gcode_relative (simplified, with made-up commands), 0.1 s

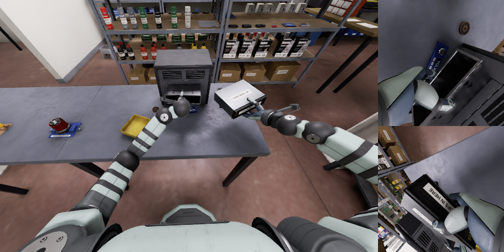R 569 -292 181, 90 37 24, 22 8 -97, 46, tips 8 24 103, 26 82 106, 3 84 105, -11 84 102. L 672 12 131, 100 -8 4, -4 0 100, 48, tips 13 -11 104, 18 -72 106, 3 -72 105, -10 -72 102. Base. Camera 133 -6 573, 61 -2 -79, -4 -100 0

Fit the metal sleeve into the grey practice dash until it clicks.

T1 G91 G1 X0.0 Y0.0 Z0.0 A0.0 B0.0 C0.0 S31.5
T2 G91 G1 X2.4 Y-1.9 Z0.0 A0.1 B-0.1 C0.8 S33.7
